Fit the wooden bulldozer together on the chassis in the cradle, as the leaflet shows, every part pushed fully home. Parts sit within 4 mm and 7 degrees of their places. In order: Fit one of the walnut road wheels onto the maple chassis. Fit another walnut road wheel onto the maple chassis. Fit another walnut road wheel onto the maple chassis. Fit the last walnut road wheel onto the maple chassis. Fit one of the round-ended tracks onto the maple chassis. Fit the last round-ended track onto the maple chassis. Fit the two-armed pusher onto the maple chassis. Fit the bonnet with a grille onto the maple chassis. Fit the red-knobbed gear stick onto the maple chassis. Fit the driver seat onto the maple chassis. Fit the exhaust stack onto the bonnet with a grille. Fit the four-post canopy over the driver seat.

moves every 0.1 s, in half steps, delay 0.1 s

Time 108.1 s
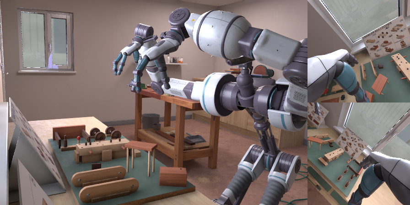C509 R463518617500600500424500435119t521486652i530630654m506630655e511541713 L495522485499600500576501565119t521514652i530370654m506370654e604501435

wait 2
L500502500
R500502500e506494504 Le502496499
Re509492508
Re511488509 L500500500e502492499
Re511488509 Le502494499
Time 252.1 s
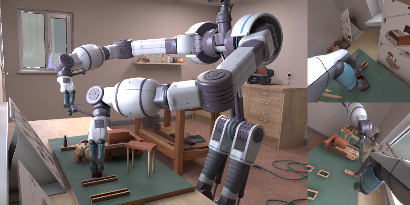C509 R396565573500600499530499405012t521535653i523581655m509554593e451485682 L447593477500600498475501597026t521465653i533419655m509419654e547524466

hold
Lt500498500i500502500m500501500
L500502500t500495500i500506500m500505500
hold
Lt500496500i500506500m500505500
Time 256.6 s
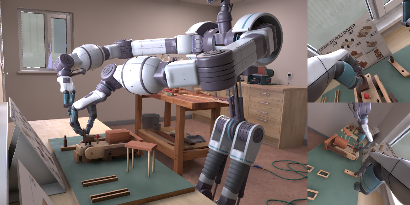C509 R396565573500600499530499405012t521535653i523581655m509554593e451485681 L426573515497600498587504550003t522455653i533433655m509430654e544508461

Lt501495499m499502499
L500502500498498501500t501496499i500503499
L500502500499496503500
L500504500t501497499m500501499
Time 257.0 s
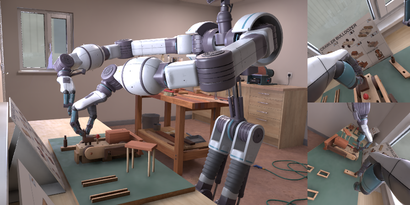C509 R396565573500600499530499405012t521535653i523581655m509554593e451485681 L426573515495600497585506552004t522456653i534433655m509431654e544508461

L500506500
L500508500i499502499m500501500
L500508500t501494499i499503499
L500508500t501492498i499504499m500503499
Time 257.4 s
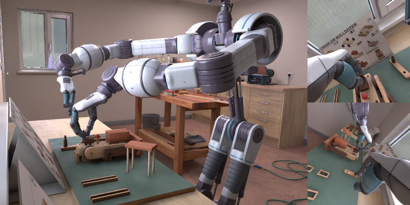C509 R396565572500600499530499405012t521535653i523581655m509554593e451485681 L426575515495600497585506552004t522456653i533433655m509430655e544509461

L500508500
L500510500t501494498
L500510500t501496499i499503499m500502499
L500510500t501497499
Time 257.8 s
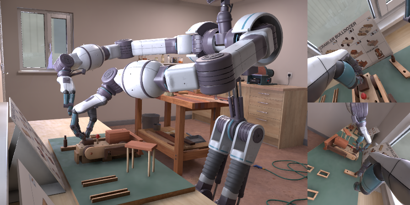C509 R396565573500600499530499405012t521535653i523581655m509554593e451485681 L426577515495600497585506552003t522456653i534433655m509430654e544510462

L500510500t500498500i500502499m500501500
hold
Lt500498500
Li500501499
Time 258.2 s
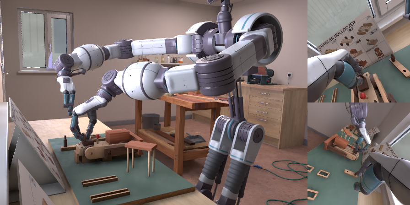C509 R396565572500600499530499405012t521535653i523581655m509554593e451485681 L426578515495600497585506552004t521456654i534432655m509430655e544511462

Lt501499499m500501499
R501502496500502500500t500498500i500502500
R501510477500514500500t500495500i499505500 Lt500499500i500501500m500501500
R503520453500528500500 Lt500500501i500500501m500500501
R504532435500542500500e492490477 Lt500501500m500499500
R506538429500554500500 Li500499500m500499500
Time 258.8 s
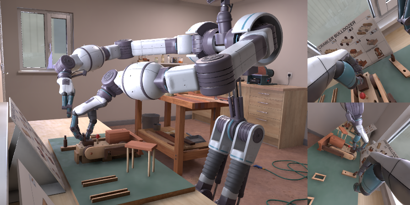C509 R396568566501600500516499401018t521531653i522585655m509554593e450485678 L426578515495600497585506552006t522457654i534431655m510429655e544511462

R505540427501556502500 Lt500502499m500498499
R505540433501554502500 Lt500504500i500496499m500497500
R504536444499542503500e488466451 L500498500t500506500i499492499m500494499
R504530461499526503500e492474458 L500498500t500506500i499490500m500493500e497492499
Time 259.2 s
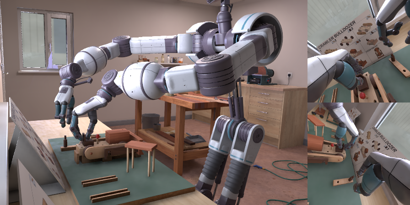C509 R397575552502600501481501402019t521531653i522585655m509554593e448481671 L426578515495600497585506552009t521458653i534430655m510428655e544511462

R501518478499514503500 L500478500t500503500e497482497
L499448498e499472492
R501502502 L508426487500508500500e515460476
L517416469501520497500e535450459
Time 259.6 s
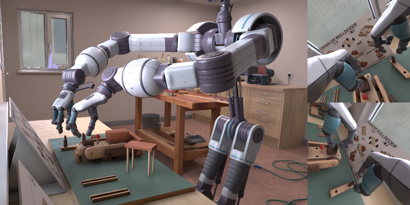C509 R397579547501600500468500405019t521531653i522585655m509554593e447477665 L426571515495600497586506551022t521463653i533421655m510421655e545505459

L528422444501536497500e565448442
L538442424502552499500e590452434
L541462415504560499500e599458437
L542476417503562497500e592464448
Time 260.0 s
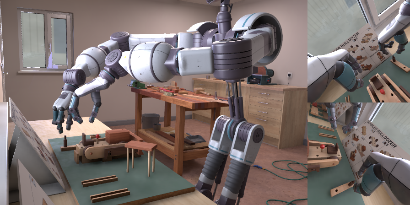C509 R397580547500600500468500405019t521531653i522585655m509554593e447477665 L433556502495600497597505523022t521463653i533421655m510421655e562495446

L537484422501560497500e576464462
L534492430501556497500e560466472
L530494433504552499500e548476480
L530498433503552497500
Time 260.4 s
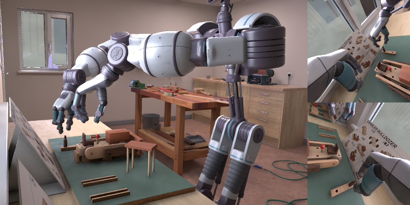C509 R397579547500600500468500405019t521531653i522585655m509554593e447477665 L441553487497600499598503480022t521463653i533421655m510421655e575488440

L532500430501552497500
L533504428502554499500e522528497
L536510425501554497500e514552504
L539522422501554497500e504554507
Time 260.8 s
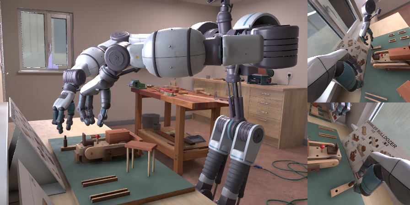C509 R397580547500600500468500405019t521531653i522585655m509554593e447477665 L448553472497600500583502444022t521463653i533421655m510421655e580494439

L539536422499550498500
L530544437499536498500
L518542465499518498500
L506530487
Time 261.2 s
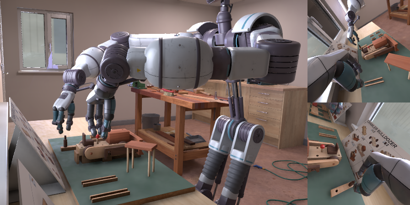C509 R397580547500600500468500405019t521531653i522585655m509554593e447477665 L455559458498600500563502422022t521463653i533421655m510421655e580500440

L501512497
L500502500499500498500
R500500500
hold
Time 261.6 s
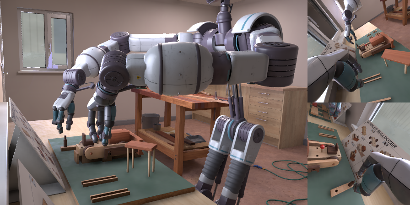C509 R397580547500600500468500405019t521531653i522585655m509554593e447477665 L456563456499600500561501421022t521463653i533421655m510421655e580501441

hold
R500522500
R502544499500498500500
R503556501
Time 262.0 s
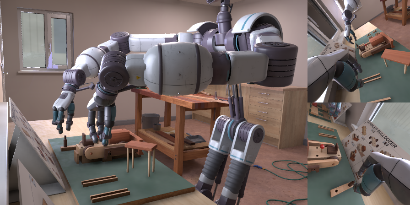C509 R397583547500600500468500405019t521531653i522585655m509554593e447480664 L456563456499600500561501421022t521463653i533421655m510421655e580501441

R499548498e500526487
R499536498e501516489
R502526499e500514494
R503516501e501508497
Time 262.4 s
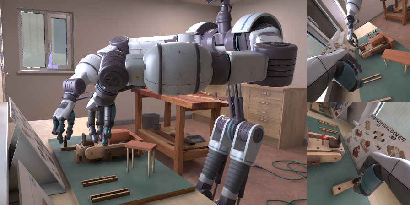C509 R397592547500600500469500405019t521531653i522585655m509554593e446485662 L456563456499600500561501421022t521463653i533421655m510421655e580501441

hold
hold
hold
hold
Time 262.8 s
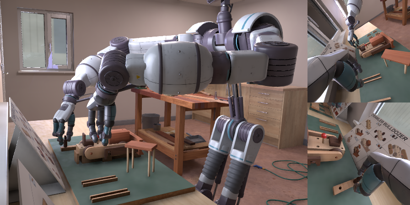C509 R397593547500600500469500405019t521531653i522585655m509554593e447485662 L456563456499600500561501421022t521463653i533421655m510421655e580501441

hold
R497498499
hold
R500498500
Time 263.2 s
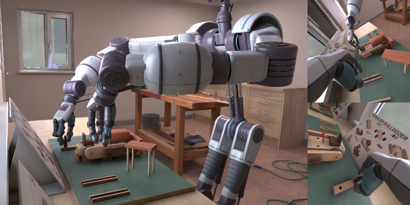C509 R397593547500600500469500405019t521531653i522585655m509554593e447486662 L456563456499600500561501421022t521463653i533421655m510421655e580501441

R500498500
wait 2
Rt500504500i500496500
R500502500t500508500i501492500
Rt500511500
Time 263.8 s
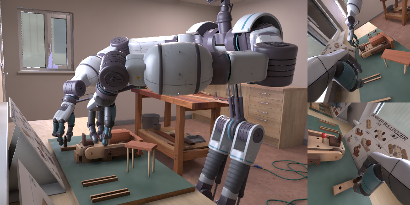C509 R397593547500600500469500405017t521532653i523584655m509554593e447485662 L456563456499600500561501421022t521463653i533421655m510421655e580501441

Rt500504500i501494500
Rt500504500i501495500
Rt500502499i500496499
Rt501515496i502485495m500500497
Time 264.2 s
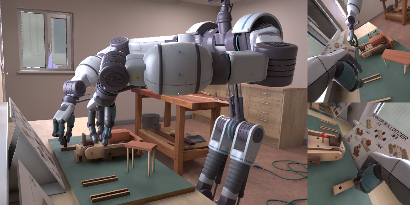C509 R397593547500600500469500405005t521539653i524576655m509554593e447486662 L456563456499600500561501421022t521463653i533421655m510421655e580501441

Rt500501500i500499500m499500500
Rt500506498i501493498m500500499
R500496500t502517494i503482494m500500497
R500480500t503525490i505474489
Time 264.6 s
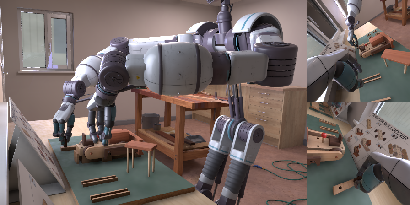C509 R397593547500600500469500405002t521542653i524574654m508554592e447485662 L456563456499600500561501421022t521463653i533421655m510421655e580501441

R502462499t503523492i504477491m500500496
R516442499t502521493i503478492m500500496e499456515
R537432496i502479492m500500496e500442519
R559430493t503519494i504480493m500500496e503436520
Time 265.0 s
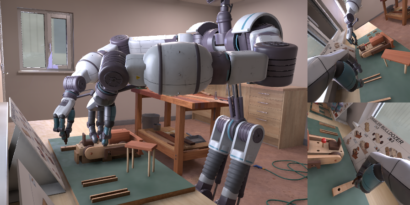C509 R398586547500600500469500405000t521543652i524573654m509554587e447480664 L456563456499600500561501421022t521463653i533421655m510421655e580501441

R575436490t503516495i503484494m500500496e506436517
R585446489t502513496i501486495m500500496e507442515
R589454489t502510497i500489496m500500496e506454513
R593460488t502509498i501491497m500501497e504464511
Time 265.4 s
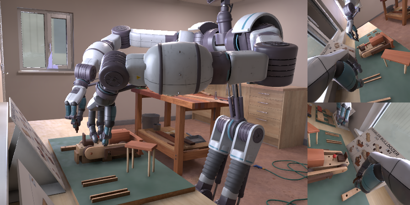C509 R413572544500600499469499405001t521542652i525573655m509554582e448467668 L456563456499600500561501421022t521463653i533421655m510421655e580501441

R593462488t502508498i501492497e503472509
R595464487m500501499e504480505
R594464485499500498500t501508498i501493498e504486505
R597472487t501510497i501491497e503492501
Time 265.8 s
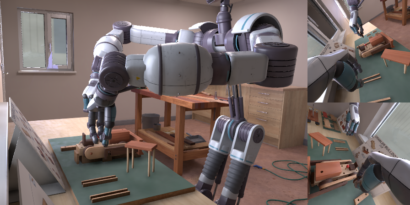C509 R433564542500600499469499405002t522542653i524573654m509555579e448461670 L456563456499600500561501421022t521463653i533421655m510421655e580501441

R599482488t501513496i502488496e498500494
R594492485
R587510488t501513496i502486496
R558520491t502514496
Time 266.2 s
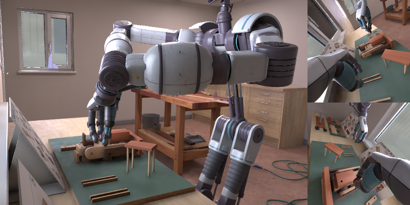C509 R455559539500600499469499405002t522542653i524573654m509556579e448461670 L456563457499600500561501421022t521463653i533421655m510421655e580501441

R528526495
R508520497t501513496i502487495
R502508499t501510497i502490496
Rt501507498i501493497
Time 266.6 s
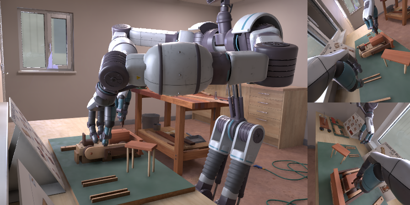C509 R463564538501600499469500405002t522542653i524573654m509556579e447466667 L456563456499600500561501421022t521463653i533421655m510421655e580501441

Ri501493498
Rt501511497i501489497
Rt502516495i503484495
Ri503483494
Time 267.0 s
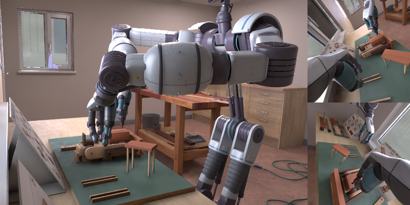C509 R463564538501600499469500405002t522542653i524573655m509556579e447466667 L456563456499600500561501421022t521463653i533421655m510421655e580501441

Rt501514496i502485495
Rt501512497i501487496
Rt501511497i502489496
R501502502t501510497i501490497
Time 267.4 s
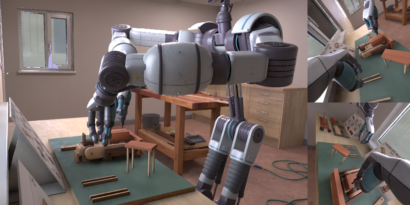C509 R463564538501600499469500405002t522542653i524573655m509556579e447466667 L456563456499600500561501421022t521463653i533421655m510421655e580501441

Rt501507498i501492498
Rt501506498i501494498
Rt501505499i501494498
Rt501504499i501495499m500500501
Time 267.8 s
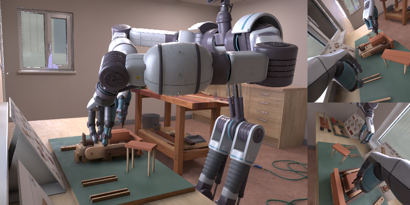C509 R463564538501600499469500405002t522542653i524573655m509556579e447466668 L456563456499600500561501421022t521463653i533421655m510421655e580501441

R502500499t501505499i501495499m500500502
Rt501509498i501492498m500500501
R500502500498500501500t501507498i501493498
R501502502496500499500t500505499i500494498
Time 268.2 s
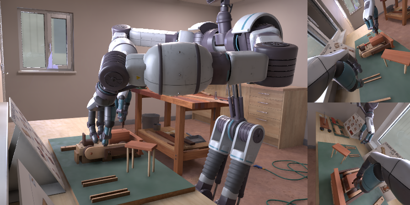C509 R463564538501600499469500405003t522542653i524573655m509556580e447466667 L456563456499600500561501421022t521463653i533421655m510421655e580501441

R501502504496500499500t500503499i501496499m500500501
R501502502496500501500m500499503
R501502502496500501500t500502499i500498499m500499504
R503504501t500502500m500499505
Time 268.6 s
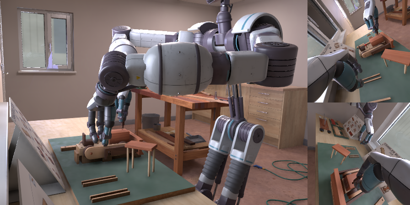C509 R463564538501600496469497405003t522541653i524573655m509555581e448468669 L456563456499600500561501421022t521463653i533421655m510421655e580501441

R501502502496500501500m500500504
R501504502t501506499i501494499
R501506502497500499500t501510498i501491498m500500499
R502506499m500500496e500500500
